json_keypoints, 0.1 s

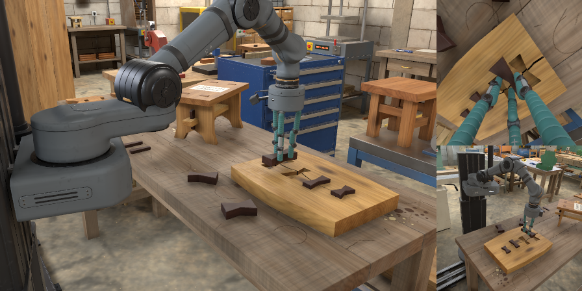R 629 211 93, -1 0 -100, -27 96 0, 33. Base. Camera 72 -774 534, 32 88 -35, 94 -34 0
{"arm": {"points": [630.3, 211.1, 213.2, 636.0, 185.2, 93.2, 621.6, 236.0, 93.2]}, "base": [0.0, 0.0, 0.000]}

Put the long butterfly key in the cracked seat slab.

{"arm": {"points": [650.5, 240.3, 208.2, 655.7, 218.6, 88.4, 645.1, 260.3, 88.1]}, "base": [0.0, 0.1, 0.000]}
